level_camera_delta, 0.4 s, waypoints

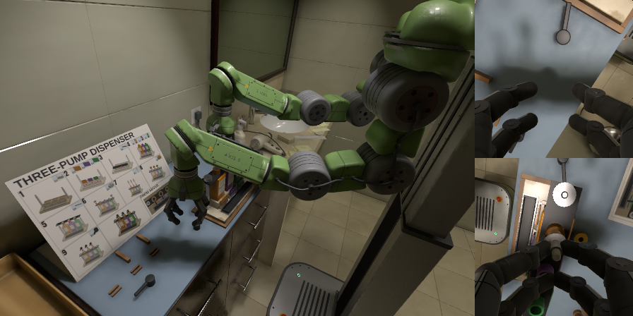R -27 423 699, -1 100 0, -97 -1 24, 6, tips 18 -9 146, 18 13 146, -18 5 145, -18 -5 145. L -103 518 498, 0 100 0, 100 0 -5, 33, tips 19 24 146, 18 -24 147, -18 -25 146, -18 24 146. Base. Camera 650, 4 52 85, 100 -8 0

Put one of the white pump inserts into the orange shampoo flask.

R501527500500500500494t500517492i500475487m500479488r500521488 L500500500500500500499t500500500i500500500m500500500r500500500 B500500500
